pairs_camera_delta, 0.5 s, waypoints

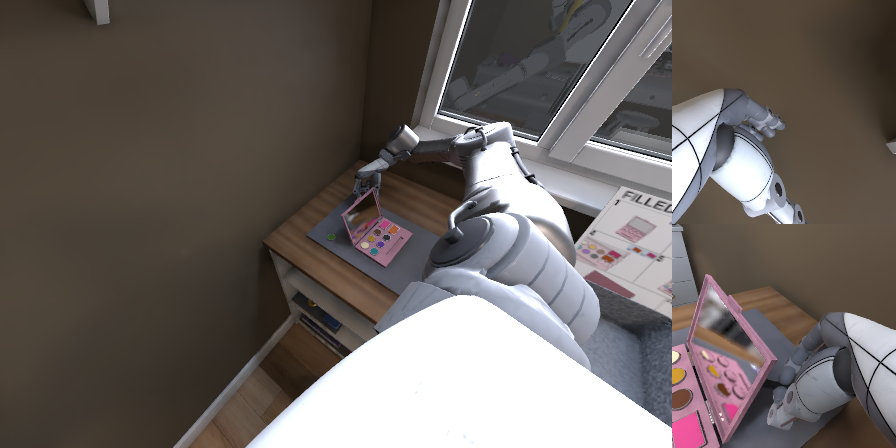R 107 -84 863, -2 93 36, -100 -2 1, 0, tips 18 40 122, 19 60 123, 7 48 72, -11 44 65. L -582 166 56, -34 -53 78, 91 -41 12, 104, tips 9 10 133, 25 -112 135, 6 -113 135, -11 -113 131. Base. Head -44 48. Camera 1452, 0 -66 -75

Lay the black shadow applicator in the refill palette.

R: position x=-19 y=-87 z=-69 rotation rx=+0.5 ry=+5.6 rz=+7.7 thumb thumb_x=+0 thumb_y=+2 thumb_z=-1 index index_x=+0 index_y=-2 index_z=-1 middle middle_x=+0 middle_y=+0 middle_z=+0 ring ring_x=+0 ring_y=+0 ring_z=+0 | L: position x=+0 y=+0 z=+0 | base forward=+0 left=+0 turn_left=+0.0 | head pan=+0.1 tilt=+0.0
